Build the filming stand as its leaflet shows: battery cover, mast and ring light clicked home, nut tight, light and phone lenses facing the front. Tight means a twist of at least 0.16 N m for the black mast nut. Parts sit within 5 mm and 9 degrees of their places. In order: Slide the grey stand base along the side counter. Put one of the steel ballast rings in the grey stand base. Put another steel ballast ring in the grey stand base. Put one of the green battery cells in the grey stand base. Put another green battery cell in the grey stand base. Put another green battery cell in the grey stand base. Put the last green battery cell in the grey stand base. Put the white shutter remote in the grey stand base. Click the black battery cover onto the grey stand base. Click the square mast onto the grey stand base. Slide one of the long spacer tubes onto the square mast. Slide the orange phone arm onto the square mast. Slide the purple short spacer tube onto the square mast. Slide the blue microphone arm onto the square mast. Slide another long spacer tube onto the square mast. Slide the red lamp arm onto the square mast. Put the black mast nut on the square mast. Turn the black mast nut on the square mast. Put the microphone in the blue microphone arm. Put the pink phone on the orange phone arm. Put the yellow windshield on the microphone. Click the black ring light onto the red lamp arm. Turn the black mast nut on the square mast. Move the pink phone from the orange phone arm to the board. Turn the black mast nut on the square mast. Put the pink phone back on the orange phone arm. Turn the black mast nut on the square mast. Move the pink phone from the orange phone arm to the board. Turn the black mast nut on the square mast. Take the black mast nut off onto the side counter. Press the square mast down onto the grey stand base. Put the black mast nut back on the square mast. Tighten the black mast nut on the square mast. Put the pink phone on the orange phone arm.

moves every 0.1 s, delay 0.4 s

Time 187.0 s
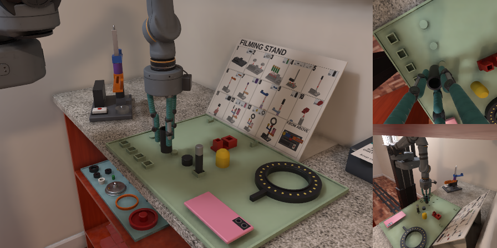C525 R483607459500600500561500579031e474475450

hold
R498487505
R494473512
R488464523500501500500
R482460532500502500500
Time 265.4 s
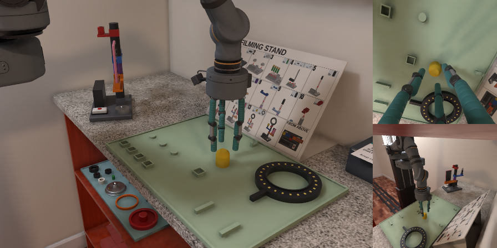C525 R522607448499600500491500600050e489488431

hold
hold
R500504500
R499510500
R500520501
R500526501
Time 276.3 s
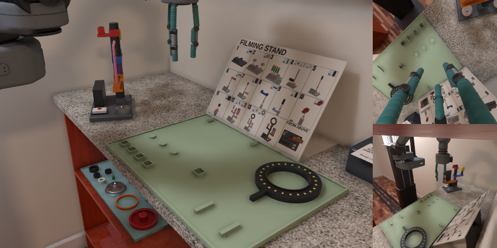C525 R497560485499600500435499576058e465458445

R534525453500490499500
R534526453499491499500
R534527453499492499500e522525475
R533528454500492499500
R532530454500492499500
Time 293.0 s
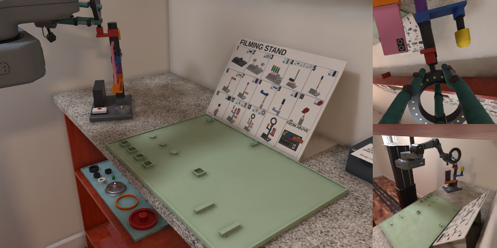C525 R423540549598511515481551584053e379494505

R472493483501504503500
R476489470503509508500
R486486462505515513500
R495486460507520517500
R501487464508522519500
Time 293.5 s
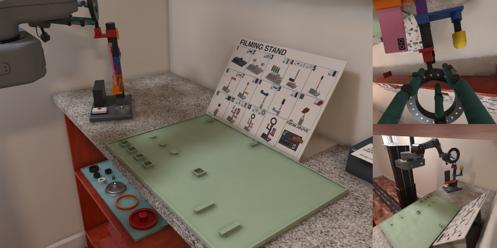C525 R415539546598513513483550585047e373492504

R504488468510523519500
R506488471511523518500
R509487474511523517500
R512488478512523516500
R514489481512523515500
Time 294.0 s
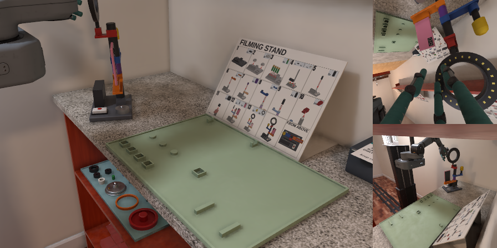C525 R411531527589542485500535594043e381476499

R516490484513523515500
R518490487513523514500
R520492490513523514500
R521494494514522513500
R522495498514523513500
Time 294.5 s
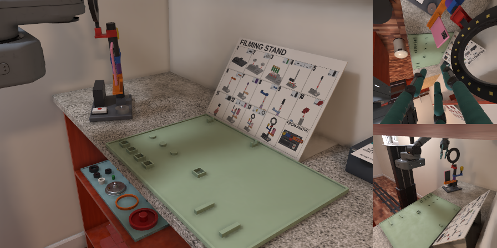C525 R417525516561572466531517593043e401465490

R523496500514523512500
R524499503514523512500
R524502504515523512500
R525506507515523511500
R524511508514523511500e527522480
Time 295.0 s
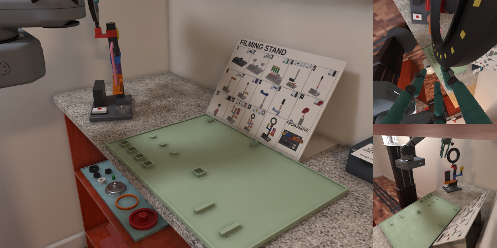C525 R428522513526592469565507575043e422462479

R521519510514522510500
R517525509512520509500
R509526506508512506500
R502523503504505503500
R498514502
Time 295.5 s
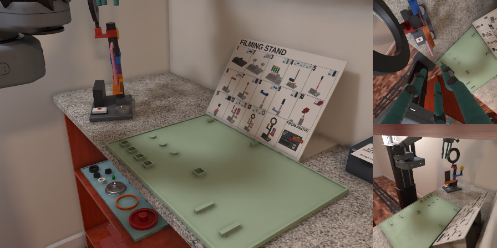C525 R441526517497599490590507543043e437470469

R499506501
hold
hold
R497493510500501500500
R493488522500503499500
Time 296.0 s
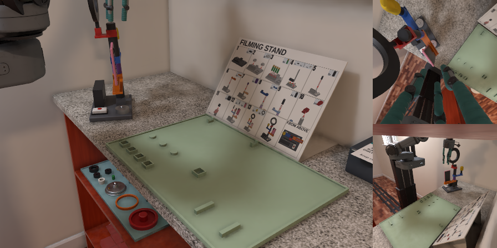C525 R443535519490599498594510532043e439479465

R489492539500506499500
R486499550499509500500
R484505553499510500500
R485510548500508500500
R489513532501505500500
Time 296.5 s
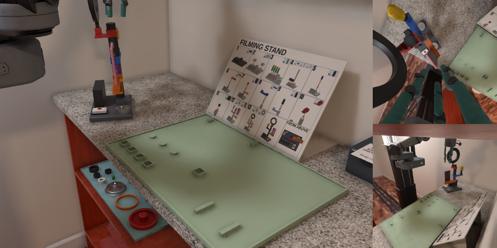C525 R440532527491600499596509528043e440478474

R494514517501503499500
R498509506
hold
R501501500
hold
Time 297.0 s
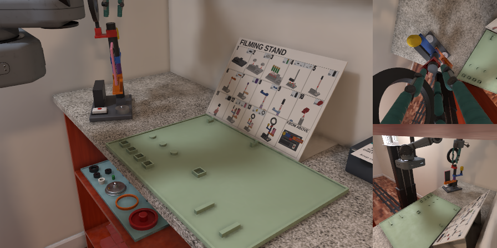C525 R434537548490599497598510516043e438483494

hold
R499501500
R498503501
R498509501
R499514500e499505497
R500513500e500503495
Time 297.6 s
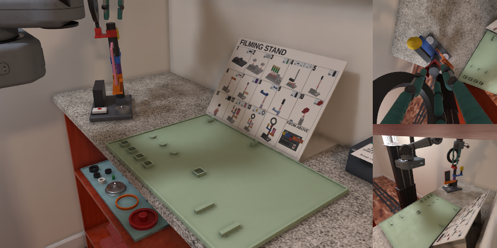C525 R434538548491600498598510516043e438484494

R500508500e500501496
R500503500
hold
hold
R500500500500500500479
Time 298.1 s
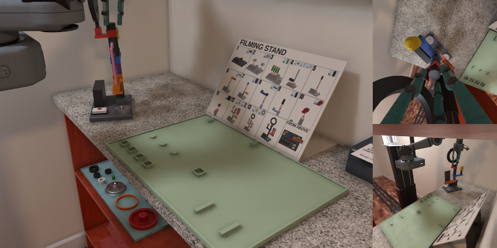C525 R433543549491600498598510516043e438486493

hold
hold
hold
hold
hold
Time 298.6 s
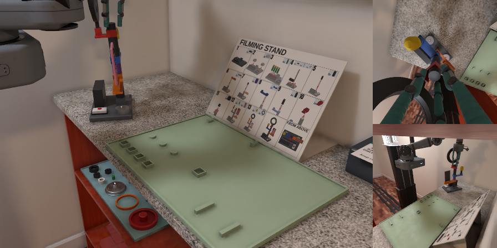C525 R433544548491600498598510516038e437486493

hold
R502501503500500501500
R504501506500500502500
R505501508
R504501509
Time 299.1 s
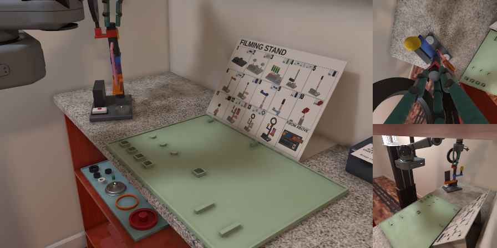C525 R433544548491600498598510515031e438486493

hold
hold
hold
hold
hold
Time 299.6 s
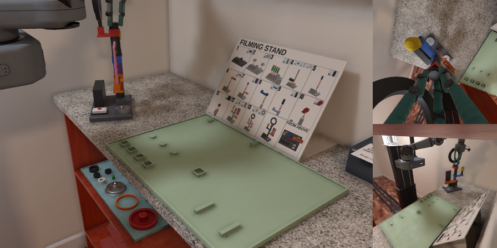C525 R435544551489599497598511515031e439486497

hold
hold
R500497501
R501494501
R500491501
R500490500
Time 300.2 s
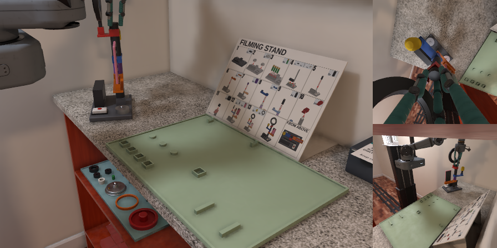C525 R435544551489599498598511515031e439486497

R499491500
hold
R499499500
R500505500501500501500
R500508500
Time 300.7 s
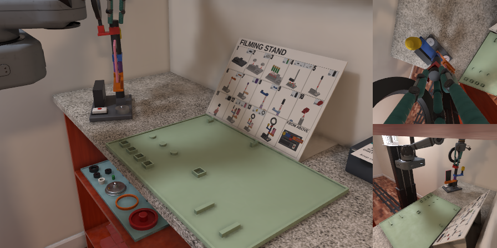C525 R435541552489599497598511515031e439484497

R500508500
hold
R500504500
hold
hold
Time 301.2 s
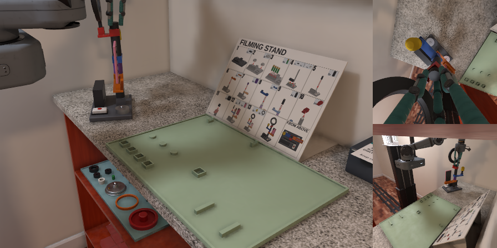C525 R435544551489599498598511515031e439486497

hold
R500507501
R500509501
R500512501
R500514501
R501515501
R501515501
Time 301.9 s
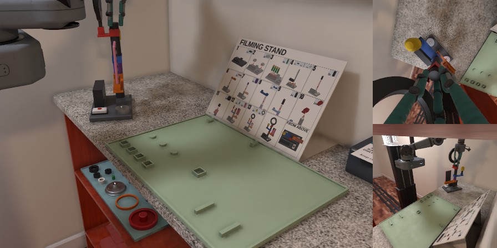C525 R435544552489599499598511515031e439486496

R501516501
hold
hold
R501511500
R501507499
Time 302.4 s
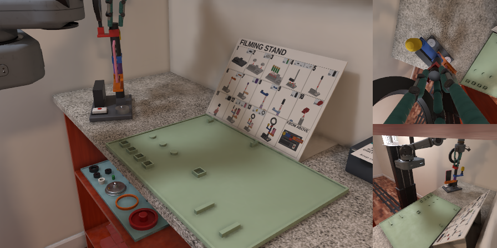C525 R435544552488599500598512516031e439487496

R501503499
R501499498
R500497498
R500496498
hold
R500498499
hold
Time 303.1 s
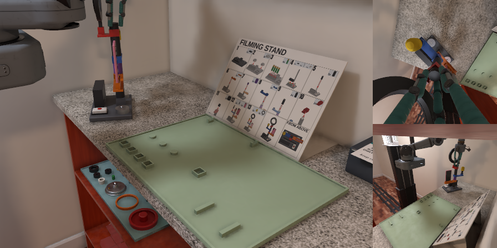C525 R435544552488599499598512516031e439486496

hold
R500495499
R500491498
R500489498
R499490499
R499494499498500500500
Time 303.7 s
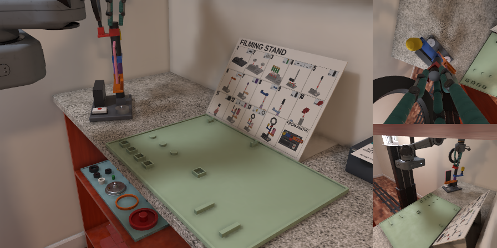C525 R435543552489599499598511516031e439486496

R500498499
R500503499
R500508498
R499509498
R500509499
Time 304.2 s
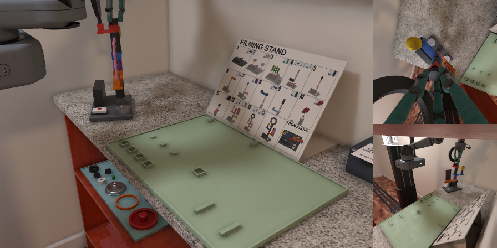C525 R435540552489599498598511515031e439483496

R500510499
R500512500
R500515500
R501517501
R501519501
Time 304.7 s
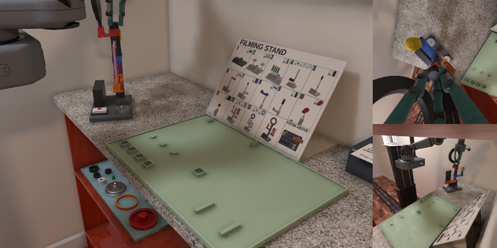C525 R435544552489599498598511515031e439486496

R501521501
hold
R501520501
hold
hold
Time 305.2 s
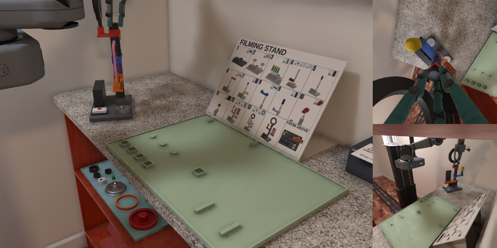C525 R435545552488599499598512515031e439487496

R501514500
R501509500
R500505500
R500501499
R500499498
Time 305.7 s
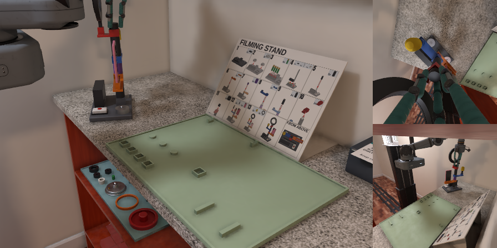C525 R435545552489599499598511516031e439487496

R500497498
hold
hold
hold
R500495499
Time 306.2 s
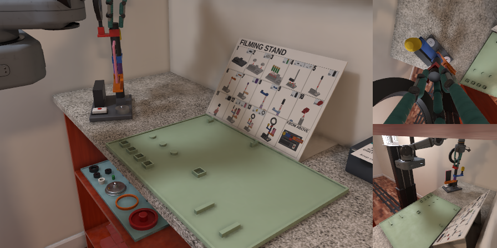C525 R435545552489599498598511515031e439486496

R500491499
R500488499
R499488499
R499489499e500497500
R499491499
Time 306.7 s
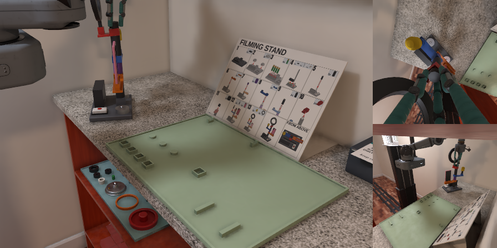C525 R435544552489599498598511515031e439485496

R500494499
hold
hold
hold
hold
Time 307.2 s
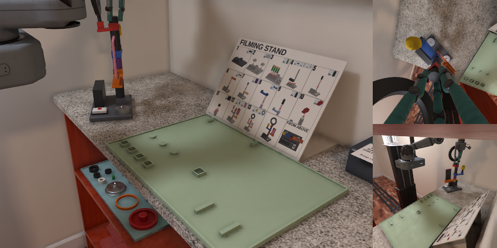C525 R435540552489599498598511515031e439483497

hold
R499497498
hold
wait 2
R499498498499500501500
R499500498499499501500
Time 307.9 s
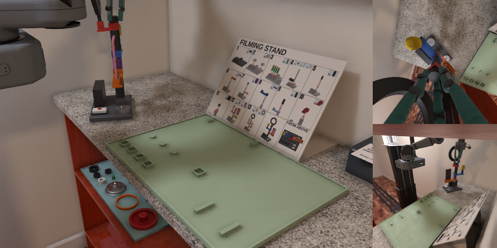C525 R435540552489599498598511515031e439483496

R499504498
R499507498499499501500
R499508499499499501500
R499508499
R499506499
R499505498500500501510
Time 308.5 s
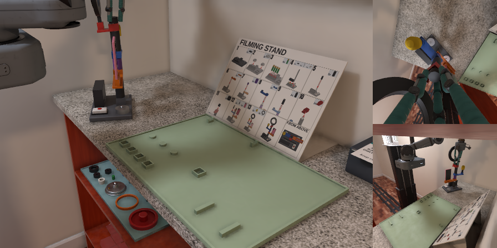C525 R435541551489599498598511516031e439485496

R500505498500500501505
hold
hold
R500498501
R500493500
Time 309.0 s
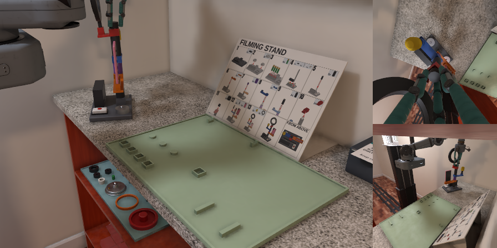C525 R435545551489599499598511517036e439487496

R500492499
R500496499
hold
R500500501500500500486
hold
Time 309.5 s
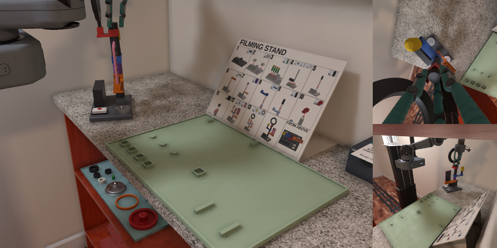C525 R435544551488599498598512517036e439486496

hold
hold
hold
hold
hold
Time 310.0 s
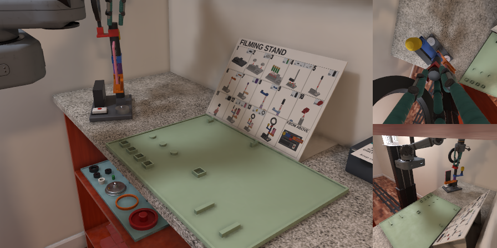C525 R435543551488599498598512517033e439485496

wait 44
R500502500
R500504500
R500505500
R501507501
R501507501
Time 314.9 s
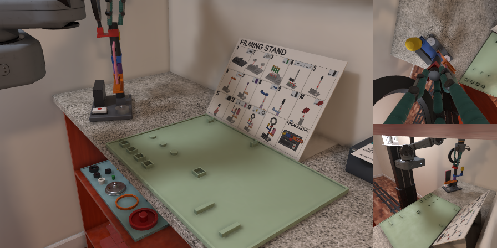C525 R435543551488599498598512517032e439485496

hold
hold
hold
hold
hold
hold
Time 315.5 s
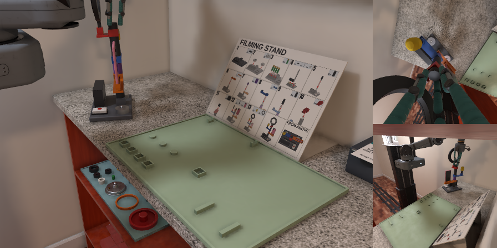C525 R435543551488599498598512517032e440486496

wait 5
R500505499
R499503496
R498501495
R498501494499500499510
R498500495499500500506
hold
R500500500499500500500
hold
R499496499
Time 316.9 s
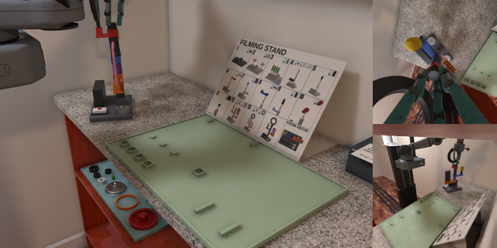C525 R434543549489599499598511517034e439486493

R498491497
R499490498
R500493499
hold
hold
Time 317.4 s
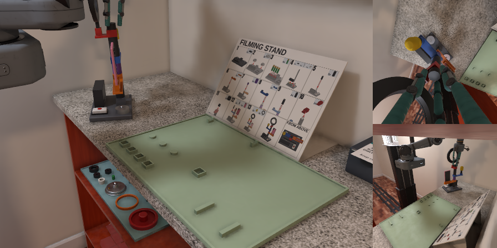C525 R433542549488599498598512517038e438484493

R500500500500500500476
hold
hold
hold
hold
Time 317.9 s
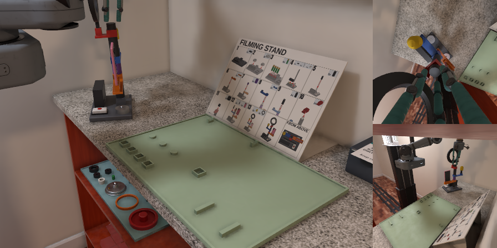C525 R433540548489599498598512517038e438483493

hold
hold
hold
hold
hold
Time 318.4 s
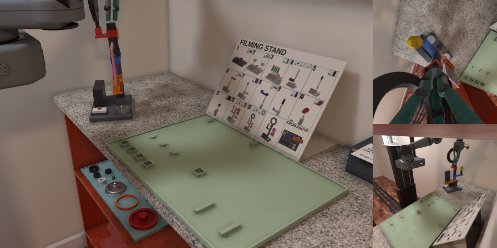C525 R433540548489599498598512517014e438483493

R500500501
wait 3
R499503500
R498506500
R498507500
R499506500
R500505500
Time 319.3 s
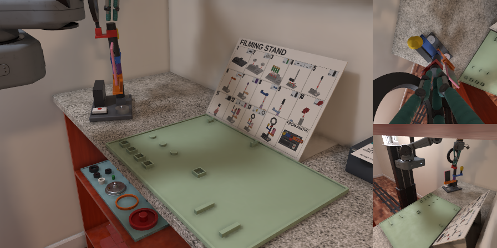C525 R433540548489599498598512517014e438483493

hold
R502506503
R503506505
R503505506
R503505506
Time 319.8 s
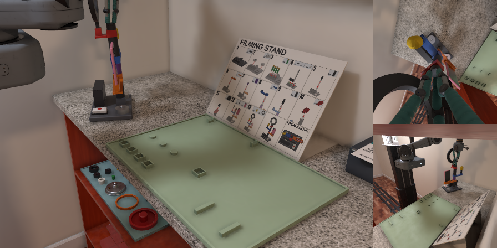C525 R433542548489599499598511517013e438484493

R503504505
R503504503
hold
hold
hold
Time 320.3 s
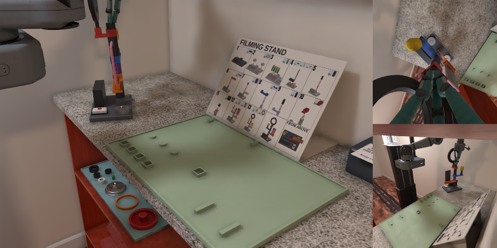C525 R434542551489599499598511517012e439484496

hold
R501504501
R503505501
R504506501
R504507501499500500500
R503508501
R502509501
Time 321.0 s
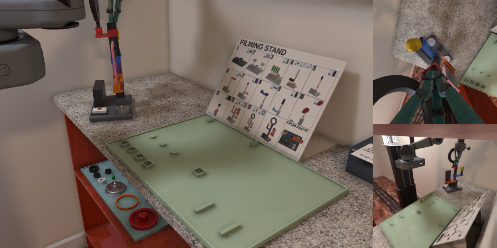C525 R435542551489599499598511517012e439484496

hold
hold
hold
R502510501
R502513501
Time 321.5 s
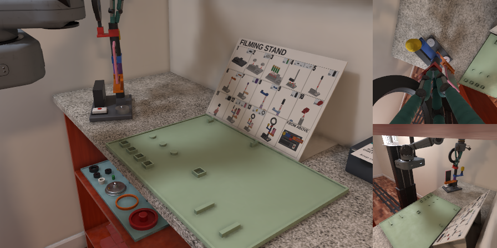C525 R436542552489599499598511517012e440485496

R502515501
R502517500
R502520501
R501522501
hold
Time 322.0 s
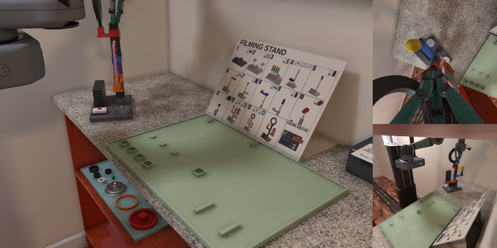C525 R436542552489599499598511517012e440485496

R502522502
hold
hold
hold
R501518502
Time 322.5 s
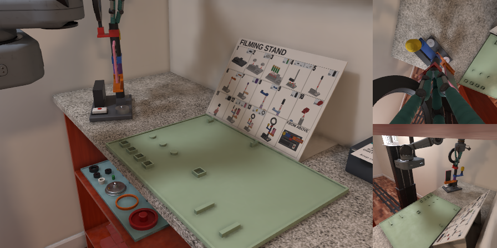C525 R436542551489599500598511517012e440485496

R501514502
R501510502
R501507501
R500505500
R500504500
R501503500
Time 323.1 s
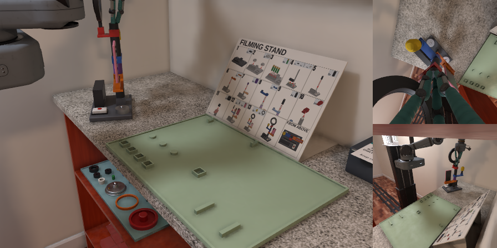C525 R436542552489599499598511517012e440485497

hold
hold
hold
R500501500
R500499500
